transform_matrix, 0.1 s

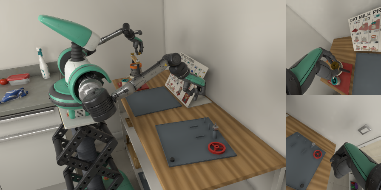R 427 -493 327, -1 -2 -100, 96 -27 0, 0, tips 21 44 80, 17 48 125, 6 44 74, -10 40 66, -23 39 60. L 534 339 324, -1 -1 -100, -85 -52 1, 23, tips 15 -27 124, 24 -66 125, 6 -65 124, -10 -43 56, -22 -41 51. Base. Camera -135 -1237 816, 35 82 -44, 90 -43 -8
right matrix: 0.268 0.963 -0.005 0.427 0.963 -0.268 -0.021 -0.493 -0.021 0.001 -1.000 0.327; gripper: 0.000; thumb: 0.021 0.044 0.080; index: 0.017 0.048 0.125; middle: 0.006 0.044 0.074; ring: -0.010 0.040 0.066; little: -0.023 0.039 0.060
left matrix: 0.522 -0.853 -0.006 0.534 -0.853 -0.522 -0.007 0.339 0.003 0.009 -1.000 0.324; gripper: 0.023; thumb: 0.015 -0.027 0.124; index: 0.024 -0.066 0.125; middle: 0.006 -0.065 0.124; ring: -0.010 -0.043 0.056; little: -0.022 -0.041 0.051
base: 0.000 0.000 0.000

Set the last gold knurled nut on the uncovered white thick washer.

right matrix: 0.268 0.963 -0.004 0.427 0.963 -0.268 -0.018 -0.495 -0.019 0.001 -1.000 0.327; middle: 0.006 0.043 0.074; ring: -0.010 0.040 0.067; little: -0.022 0.039 0.060
left matrix: 0.522 -0.853 -0.005 0.533 -0.853 -0.522 -0.005 0.337 0.002 0.007 -1.000 0.325; gripper: 0.008; thumb: 0.016 -0.039 0.121; index: 0.023 -0.060 0.124; middle: 0.006 -0.061 0.123; ring: -0.010 -0.042 0.057; little: -0.021 -0.040 0.052
base: 0.007 0.039 -0.003
